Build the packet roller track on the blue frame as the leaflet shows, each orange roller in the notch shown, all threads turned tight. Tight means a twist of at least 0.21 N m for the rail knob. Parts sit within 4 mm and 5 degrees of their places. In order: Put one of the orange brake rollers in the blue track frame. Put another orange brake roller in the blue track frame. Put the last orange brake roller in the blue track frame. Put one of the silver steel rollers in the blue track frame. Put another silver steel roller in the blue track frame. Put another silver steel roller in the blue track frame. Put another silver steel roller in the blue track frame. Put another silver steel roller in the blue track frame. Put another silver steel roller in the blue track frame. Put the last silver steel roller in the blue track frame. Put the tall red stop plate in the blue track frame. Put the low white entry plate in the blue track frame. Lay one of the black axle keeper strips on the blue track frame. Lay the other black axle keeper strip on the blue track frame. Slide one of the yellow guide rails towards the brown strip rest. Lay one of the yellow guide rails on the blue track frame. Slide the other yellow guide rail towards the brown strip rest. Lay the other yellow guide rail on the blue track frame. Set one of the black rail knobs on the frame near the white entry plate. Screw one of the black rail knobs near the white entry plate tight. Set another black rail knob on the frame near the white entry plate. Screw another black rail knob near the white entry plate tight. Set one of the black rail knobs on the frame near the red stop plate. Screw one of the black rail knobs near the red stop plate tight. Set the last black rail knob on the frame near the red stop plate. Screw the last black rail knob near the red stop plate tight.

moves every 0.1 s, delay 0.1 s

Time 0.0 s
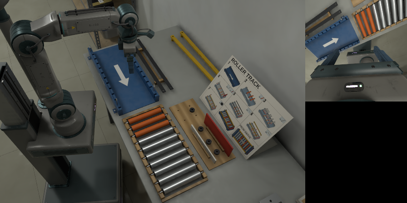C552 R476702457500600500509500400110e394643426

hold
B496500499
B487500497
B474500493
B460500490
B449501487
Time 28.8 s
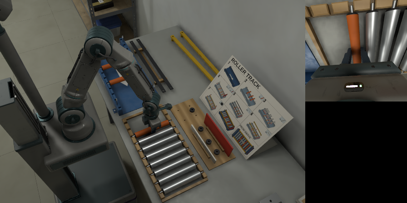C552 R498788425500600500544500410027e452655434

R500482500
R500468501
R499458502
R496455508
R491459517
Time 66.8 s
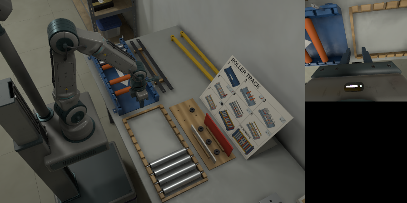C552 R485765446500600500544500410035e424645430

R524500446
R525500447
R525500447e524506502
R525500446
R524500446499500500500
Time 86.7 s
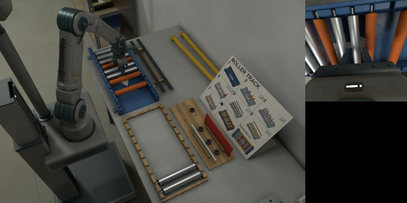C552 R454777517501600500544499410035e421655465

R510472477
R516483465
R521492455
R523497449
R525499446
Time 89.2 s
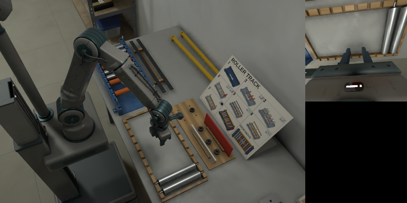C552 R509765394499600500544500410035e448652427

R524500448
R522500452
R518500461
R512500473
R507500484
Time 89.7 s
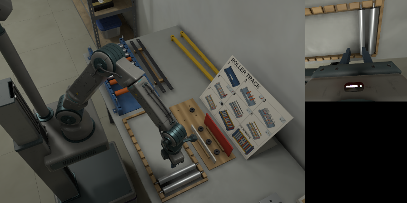C552 R520765369499600500544500410035e462660417

R504500492
R502500497
hold
hold
hold
hold
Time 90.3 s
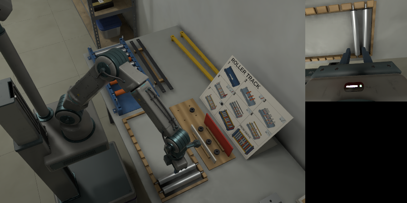C552 R522765364500600499544499410035e465662415

hold
R503507501
R506515503
R510527505e517514502
R511534505
R509537504
R505535502
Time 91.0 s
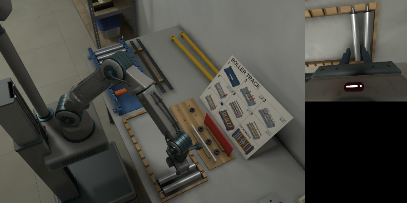C552 R525775366499600499544500410035e471667415

R502529501
R501522501
R500512500
hold
hold
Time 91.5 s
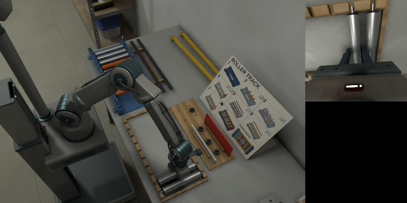C552 R527788366500600499544499410035e477673413

R500499501500500500479
hold
hold
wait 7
R500490500
R500480501
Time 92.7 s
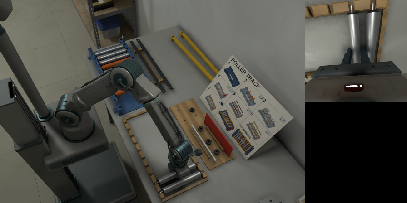C552 R527788366500600499544499410027e476673413

R500465501
R498456503
R495454509
R490459519e475478517
R485471532
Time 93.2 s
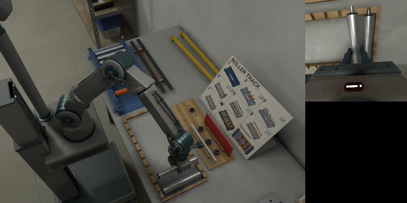C552 R526769369500600499544499410027e466663418

R480482542
R475492549
R474497552
R474499553
R474500553
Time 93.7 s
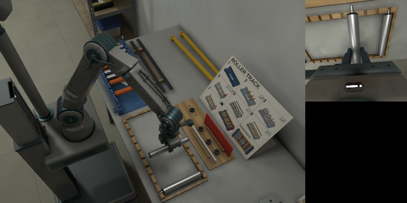C552 R515763392500600499544499410027e449653428

R473499553
R473499554
R473499554
R474500554
R474500553
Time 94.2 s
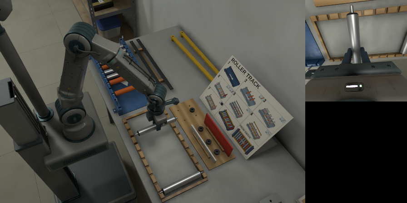C552 R501763419500600499544499410027e433647432

R474499553
R473499553
R473499554
R474499554
R474499553
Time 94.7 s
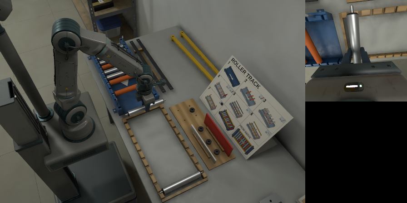C552 R489763444500600499544499410027e425645432

R474499553501500500500
R473499554
R473499554
R474500553
R475500553e496503521
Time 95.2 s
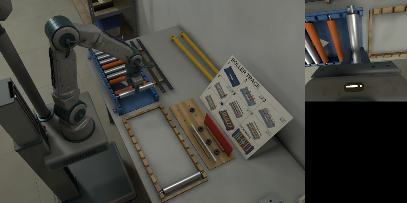C552 R476763471501600499543499410027e421645436

R475500551
R478503544
R483510534
R490522521
R495531511
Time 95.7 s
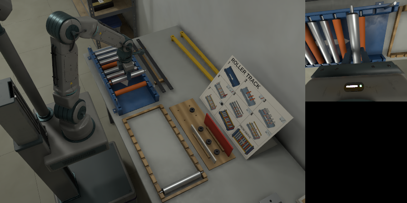C552 R465765495501600499544499410027e420647447

R499533503
R500528500
R500521499
R500514499
R500508500
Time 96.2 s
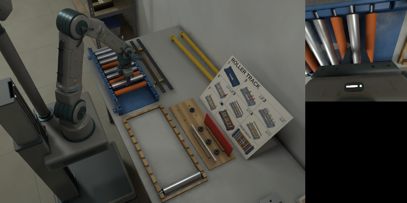C552 R463780498500600500544499410027e425652458

R500503500
hold
hold
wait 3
R500500500500500500510
R500500500500500500508
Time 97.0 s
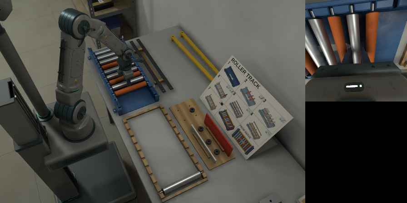C552 R463782498501600500544499410027e426653460

hold
hold
R500496500
R500488500
R501476498
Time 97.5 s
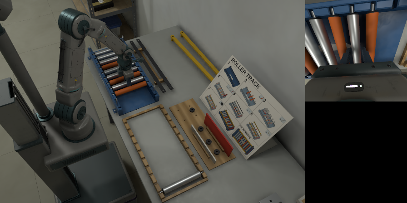C552 R463781498501600500544499410035e426652459

R502466495
R506465487
R510472476
R516483464
R520493454
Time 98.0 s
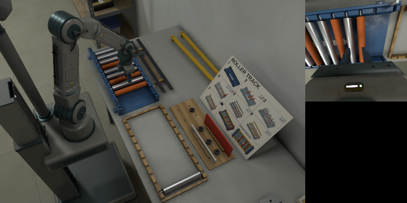C552 R466766491501600500544500410035e421647447

R524498448
R525500446
R525500446
R524500446
R524500446
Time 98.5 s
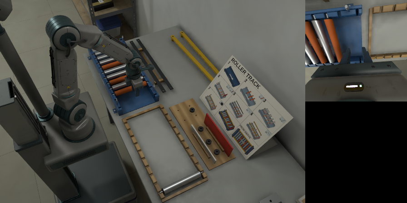C552 R479765462500600500544500410035e422645434

R524500446
R525501446
R525500446
R525500446
R524500445
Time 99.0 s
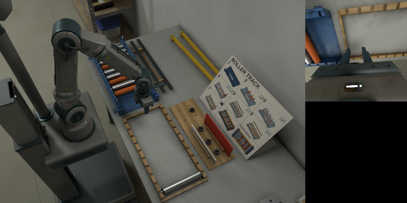C552 R490765437500600500544500410035e426645431

R524500445
R525500446e525507501
R525500446
R525500446
R524500446
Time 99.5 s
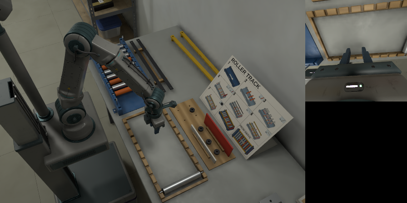C552 R503765409500600500544500410035e438648431

R525500446
R525500446499500500500
R525500446
R524500446
R524500446
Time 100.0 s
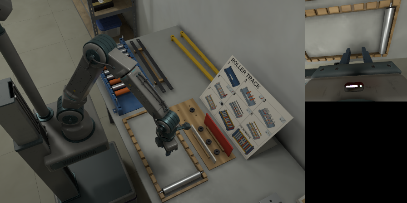C552 R515765381499600500544500410035e454655424

R523500448
R522500452e527522479
R518500461
R513500472
R508499483
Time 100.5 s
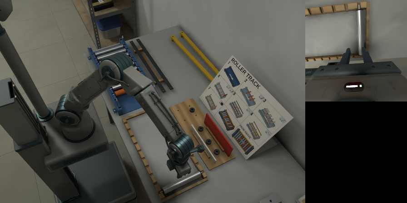C552 R525765358499600499544500410035e468665413

R504499492
R502500497
hold
hold
hold
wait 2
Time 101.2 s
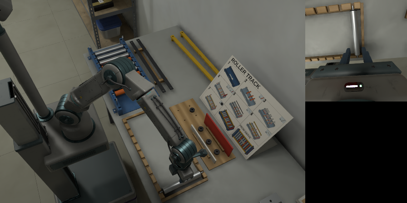C552 R527765354500600499544499410035e470667410

R503507502
R506515503
R510527505
R511534506
R509538505
R505535503
